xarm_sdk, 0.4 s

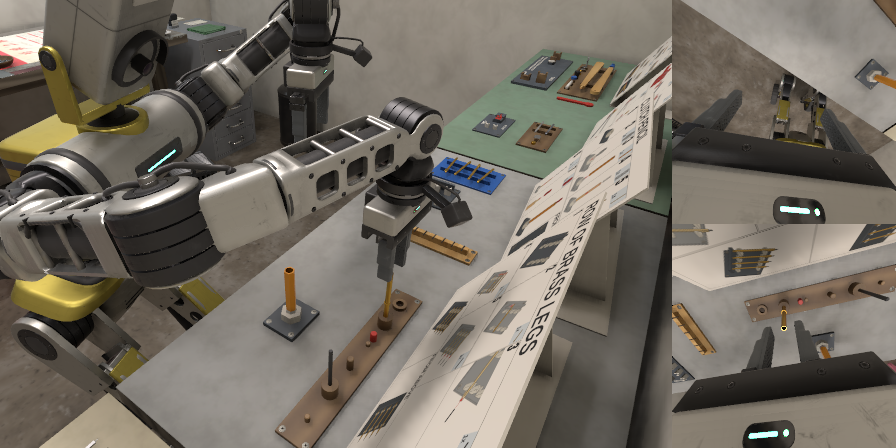R 502 -45 135, 0 0 -100, -32 -95 0, 30. L 306 178 219, 0 0 -100, 0 -100 0, 110. Base. Camera 553 -541 562, -21 78 -59, 96 28 2
right.set_servo_cartesian([501.7, -45.2, 134.7, 179.8, 0.1, -18.6])
right.set_gripper_position(230)
left.set_servo_cartesian([305.6, 177.5, 218.7, 180.0, 0.0, 0.0])
left.set_gripper_position(850)
base.move(0.0, 0.0, 0.0)

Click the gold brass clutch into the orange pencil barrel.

right.set_servo_cartesian([501.8, -45.2, 130.4, 180.0, -0.1, -18.6])
left.set_servo_cartesian([305.4, 177.8, 218.8, 180.0, 0.0, 0.0])
base.move(-0.1, 0.0, 0.0)
